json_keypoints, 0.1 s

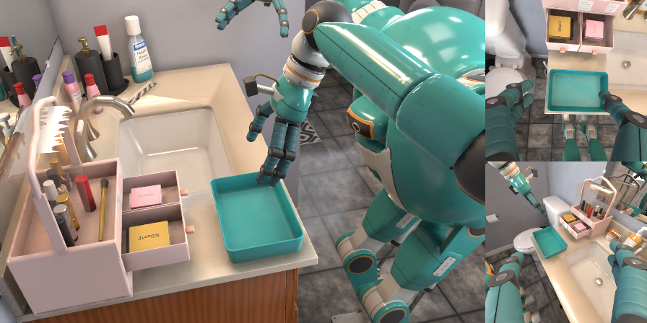R 371 -160 313, 49 73 -49, 85 -51 9, 126, tips 0 -75 146, 12 74 147, -12 74 147. L 440 190 214, 43 -5 -90, 0 -100 6, 100, tips 0 59 145, 12 -58 147, -12 -58 147. Camera 573 783 642, -14 -80 -59, -98 20 -5
{"right": {"points": [313.1, -247.0, 371.0, 309.1, -122.4, 306.2, 433.8, -197.3, 319.2], "thumb": [0.0, -74.9, 145.6], "index": [11.5, 73.6, 146.7], "middle": [-11.5, 73.6, 146.7]}, "left": {"points": [388.8, 195.9, 322.0, 439.9, 129.8, 217.0, 440.3, 249.5, 210.4], "thumb": [0.0, 59.1, 145.4], "index": [11.5, -57.8, 146.8], "middle": [-11.5, -57.9, 146.6]}}

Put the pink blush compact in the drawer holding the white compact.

{"done": true}
